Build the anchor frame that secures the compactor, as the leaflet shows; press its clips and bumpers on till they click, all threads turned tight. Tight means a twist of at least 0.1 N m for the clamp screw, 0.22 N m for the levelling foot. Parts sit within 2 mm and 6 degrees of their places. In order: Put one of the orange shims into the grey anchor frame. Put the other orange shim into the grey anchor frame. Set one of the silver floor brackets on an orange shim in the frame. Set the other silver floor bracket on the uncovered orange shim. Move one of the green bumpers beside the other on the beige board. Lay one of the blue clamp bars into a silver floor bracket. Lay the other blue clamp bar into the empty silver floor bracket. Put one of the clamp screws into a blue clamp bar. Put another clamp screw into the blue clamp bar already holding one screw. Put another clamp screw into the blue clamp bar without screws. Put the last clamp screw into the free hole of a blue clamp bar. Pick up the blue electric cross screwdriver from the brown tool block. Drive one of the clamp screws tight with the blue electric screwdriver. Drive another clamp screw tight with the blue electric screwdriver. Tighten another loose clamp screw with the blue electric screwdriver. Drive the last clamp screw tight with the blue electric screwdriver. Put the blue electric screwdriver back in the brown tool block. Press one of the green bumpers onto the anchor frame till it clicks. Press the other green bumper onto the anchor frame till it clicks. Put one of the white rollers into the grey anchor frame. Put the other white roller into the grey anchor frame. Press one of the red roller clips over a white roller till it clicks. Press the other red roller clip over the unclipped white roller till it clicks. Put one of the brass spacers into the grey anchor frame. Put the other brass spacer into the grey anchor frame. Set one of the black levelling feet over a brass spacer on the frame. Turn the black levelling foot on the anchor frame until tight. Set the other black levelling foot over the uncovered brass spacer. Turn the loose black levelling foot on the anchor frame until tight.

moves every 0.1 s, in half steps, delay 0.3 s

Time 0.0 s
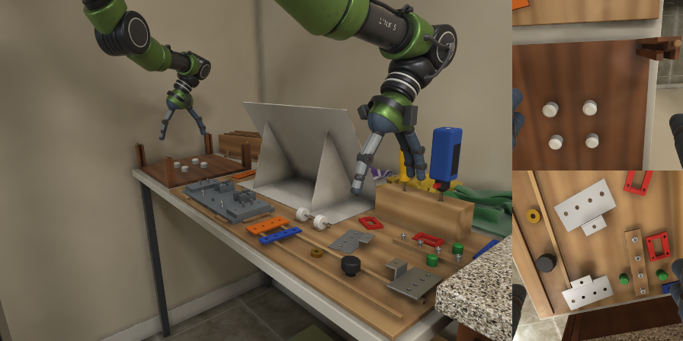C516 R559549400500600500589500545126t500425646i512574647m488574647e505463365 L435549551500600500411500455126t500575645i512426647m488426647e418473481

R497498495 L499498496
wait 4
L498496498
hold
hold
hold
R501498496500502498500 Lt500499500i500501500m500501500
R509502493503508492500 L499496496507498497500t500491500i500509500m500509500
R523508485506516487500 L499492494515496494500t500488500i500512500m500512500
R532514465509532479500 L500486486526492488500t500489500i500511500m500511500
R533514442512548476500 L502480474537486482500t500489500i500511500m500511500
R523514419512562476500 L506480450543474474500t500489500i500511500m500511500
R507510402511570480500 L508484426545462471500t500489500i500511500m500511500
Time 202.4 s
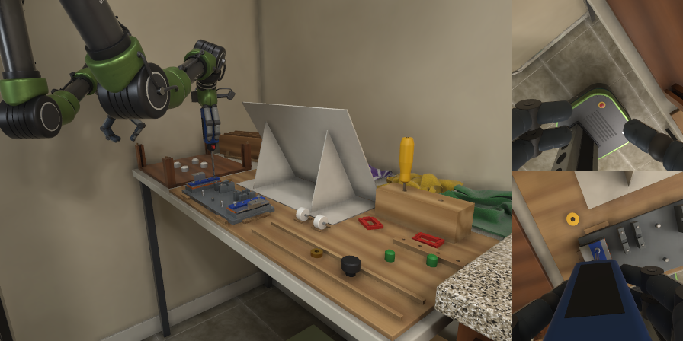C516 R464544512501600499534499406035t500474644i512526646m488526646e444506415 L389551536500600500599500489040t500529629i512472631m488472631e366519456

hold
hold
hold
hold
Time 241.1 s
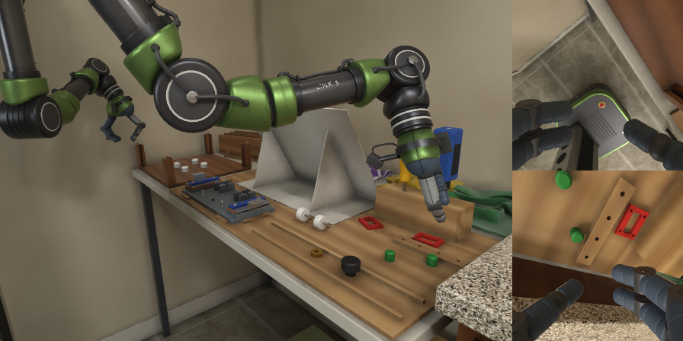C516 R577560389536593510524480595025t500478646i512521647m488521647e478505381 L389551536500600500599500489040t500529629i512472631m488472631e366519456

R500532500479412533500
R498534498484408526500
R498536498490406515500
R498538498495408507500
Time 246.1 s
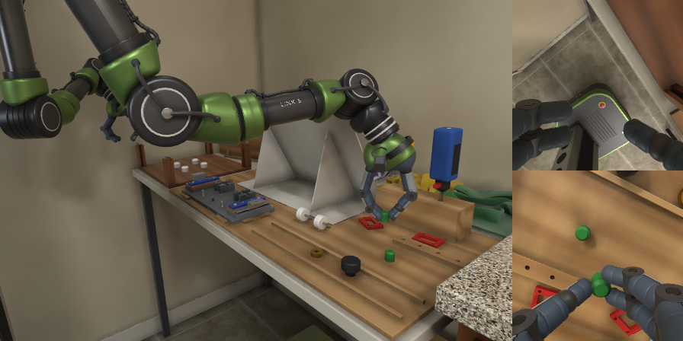C516 R557568411501600500408501538008t500487645i512512647m488513647e459514383 L389551536500600500599500489040t500529629i512472631m488472631e366519456

R384500617500454502500
R384500617500454500500
R385500615502454500500
R385500615502454500500
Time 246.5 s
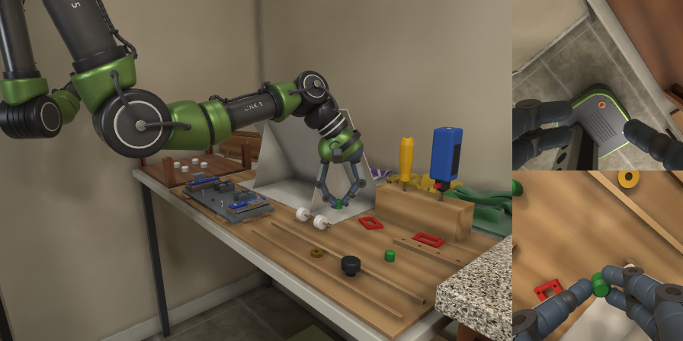C516 R538567429500600500401500515008t500488645i512512647m488514647e449516383 L389551536500600500599500489040t500529629i512472631m488472631e366519456

R385498615502454502500
R385498615502454502500
R384498617502456502500
R384498617502456500500
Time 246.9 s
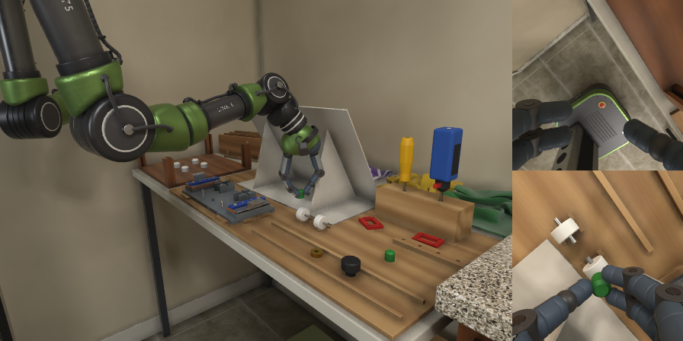C516 R520568448501600500401501490008t500488645i512512647m488514647e443517383 L389551536500600500599500489040t500529629i512472631m488472631e366519456

R384500617502458500500
R385502615502460500500
R389512610502462500500
R399522601500466500500
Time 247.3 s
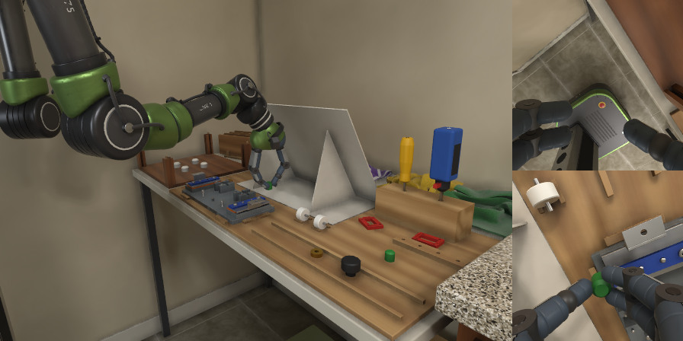C516 R502568466500600500406500466008t500488645i512512647m488514647e440517387 L389551536500600500599500489040t500529629i512472631m488472631e366519456

R428538572500474502500
R457546542502484502500
R482538513502492502500
R494522501t500505498
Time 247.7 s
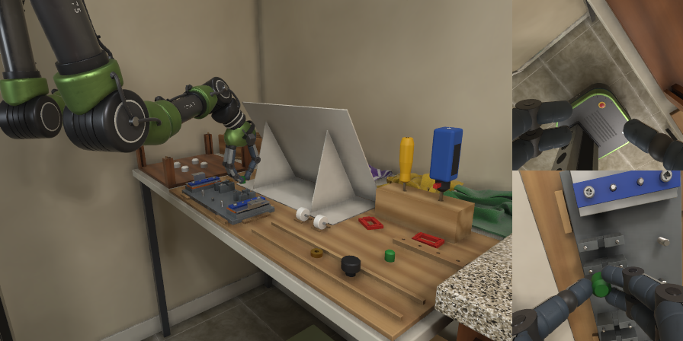C516 R485570484501600500415501447008t500488645i512512647m488514647e439515395 L389551536500600500599500489040t500529629i512472631m488472631e366519456

Rt500504499i500496498m500494498
hold
hold
Rm500495498
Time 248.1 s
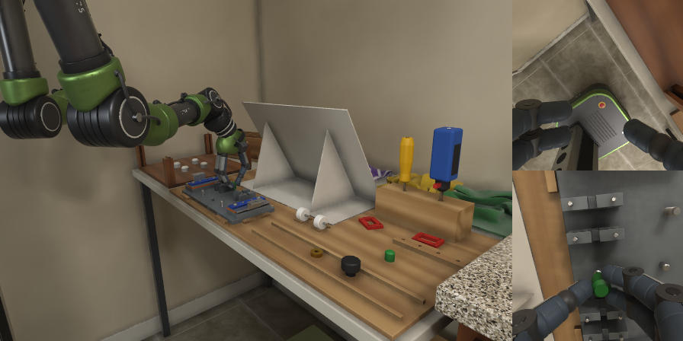C516 R482575487500600500418500443008t500487645i512512647m488513647e439515396 L389551536500600500599500489040t500529629i512472631m488472631e366519456

hold
hold
R503498496
hold
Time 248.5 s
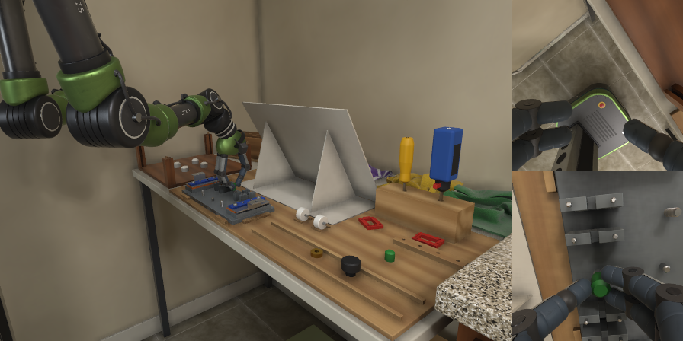C516 R482576487500600500418500443009t500486646i512512646m488513647e439515395 L389551536500600500599500489040t500529629i512472631m488472631e366519456

hold
hold
hold
R500500498502500500500
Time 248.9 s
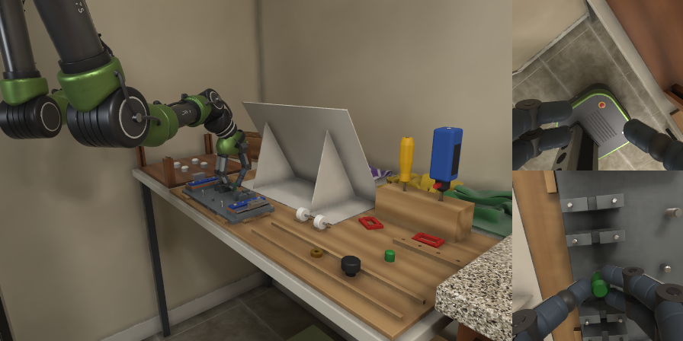C516 R482576487500600500418500443009t500486646i512512646m488513647e439515395 L389551536500600500599500489040t500529629i512472631m488472631e366519456

R502502498504500501500
R505504497506500501500
R503506496
R501510496
R500512498
R500512498
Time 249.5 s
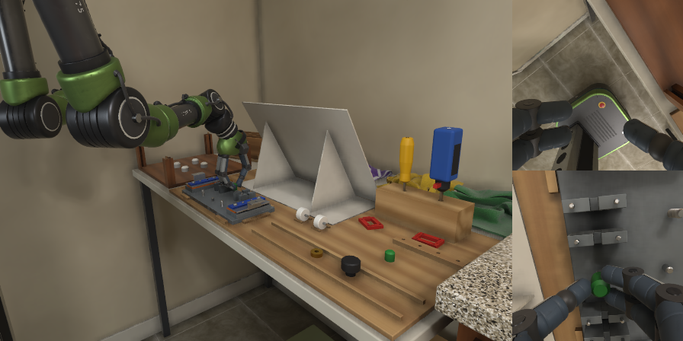C516 R482576487499600502418501443009t500486646i512512646m488513647e439515395 L389551536500600500599500489040t500529629i512472631m488472631e366519456

R500512498
R500512498
R498512498
R500510498
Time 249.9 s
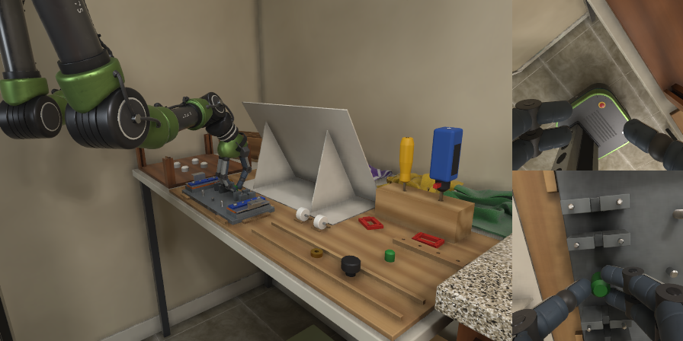C516 R483578487499600503418501443009t500486646i512512646m488513647e439515395 L389551536500600500599500489040t500529629i512472631m488472631e366519456

hold
Rt500507497m500495498
R500498498i500496499m500494498
Rt500507497
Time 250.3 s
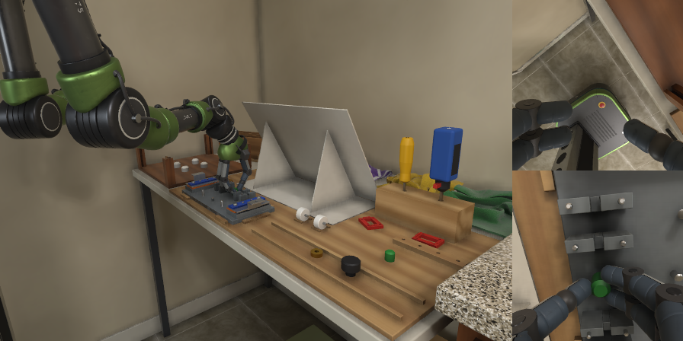C516 R483580487499600503418501443009t500487646i512512646m488513646e439515395 L389551536500600500599500489040t500529629i512472631m488472631e366519456

hold
Ri500495498m500493498
hold
hold
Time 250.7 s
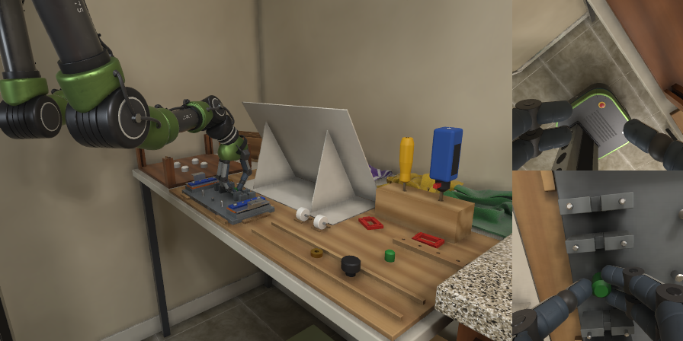C516 R483580487499600503418501443008t500487645i512512646m488513647e439515395 L389551536500600500599500489040t500529629i512472631m488472631e366519456

R498500498t500505499i500496499m500494498
R498504498t500511496i500491497m500489496
R498510498t500519491i500485494m500483493
R498514498t500524487i500482492m500480491
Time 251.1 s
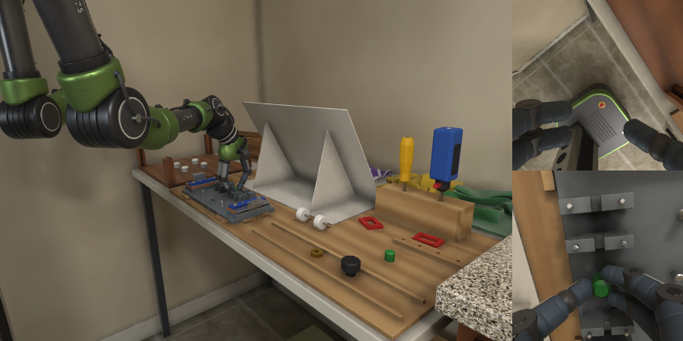C516 R483580487499600503418501443008t500487645i512512646m488513647e439515395 L389551536500600500599500489040t500529629i512472631m488472631e366519456

R498520498t500526485i500480490m500478489
R499522496t500528483i500478489m500475487
R499526496t500530481i500476488m500473486
R499526496t500530481
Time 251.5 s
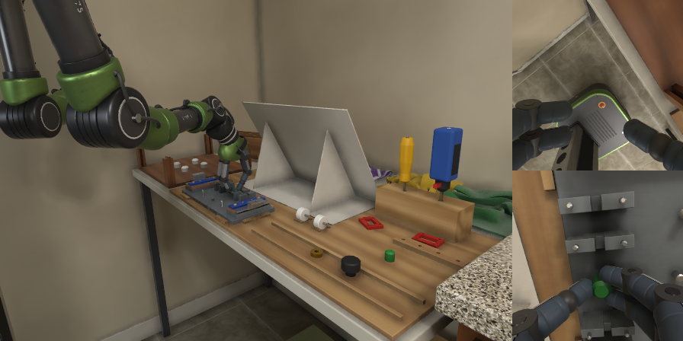C516 R483580487500600503418501443005t500489644i512510646m488513646e439515395 L389551536500600500599500489040t500529629i512472631m488472631e366519456

R499528496i500476487
hold
hold
hold
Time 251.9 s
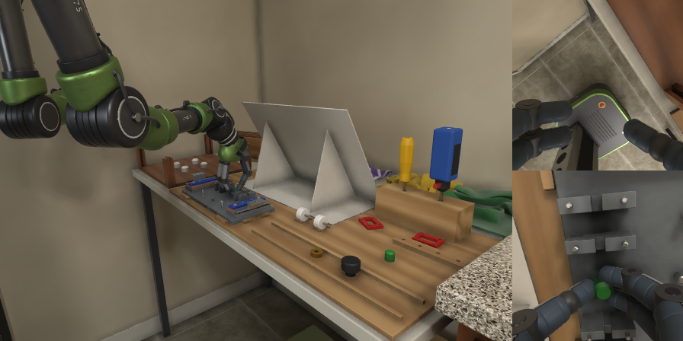C516 R483581487500600503418502443004t500490643i512510645m488513646e439515395 L389551536500600500599500488040t500529629i512472631m488472631e366519456

hold
R497522495t500527483i500476488m500474487
R497516495t500514493i500488495m500487495
R497510495t500499500i500500501m500500501
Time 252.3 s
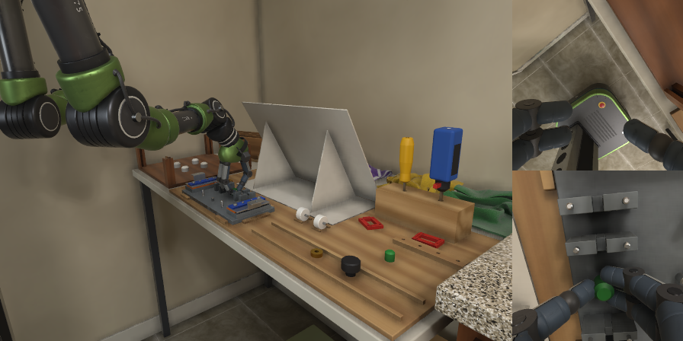C516 R483581487500600503418501443004t500491643i512511645m488513646e439515396 L389551536500600500599500489040t500529629i512472631m488472631e366519456

R497508495t500499500i500502500m500501500
Rt500498500i500503500m500503500
Rt500498500i500504500m500505500
R497502495t500494501i500507501m500507501
R497480495t500491502i500509502m500509502
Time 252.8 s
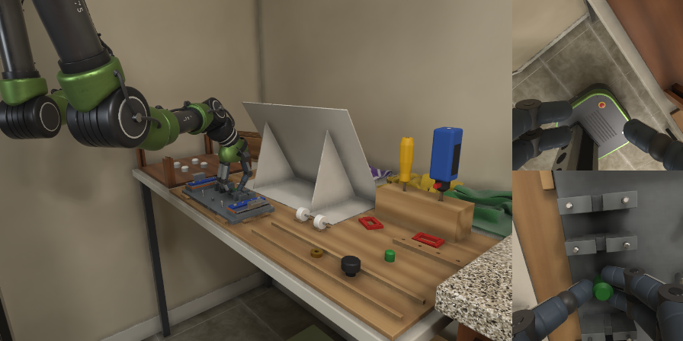C516 R483581487499600503418501443008t500488643i512513645m488514646e439515395 L389551536500600500599500489040t500529629i512472631m488472631e366519456

R501456492500502500500t500490502i500510502m500509502
R520430473500510500500i500506502
R543422446500518500500t500498501i500501501m500501500
R568440414500528502500t500501500m500498500
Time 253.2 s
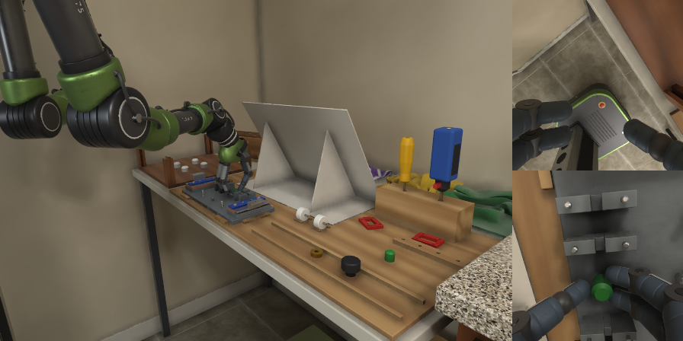C516 R483580487499600503418501443022t500481645i512519646m488520646e439515395 L389551537500600500599500489040t500529629i512472631m488472631e366519456

R586464392500532502500i500498500
R598486380498536502500
R603494376498538500500
R603498374498538500500
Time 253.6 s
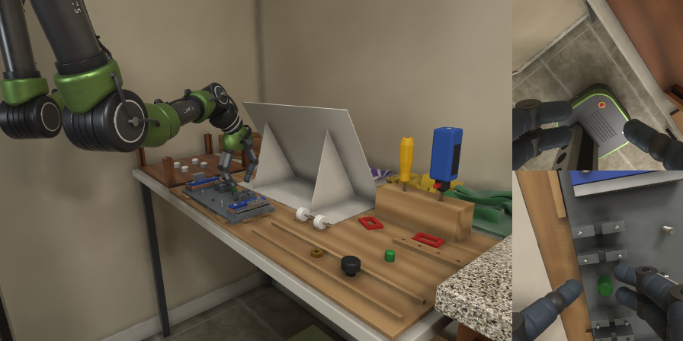C516 R489570479499600503413501451028t500477645i512522647m488522647e439517389 L389551537500600500599500489040t500529629i512472631m488472631e366519456

R603500374498540500500
R603500374498540500500
R603500374498542500500
R603498374498542498500
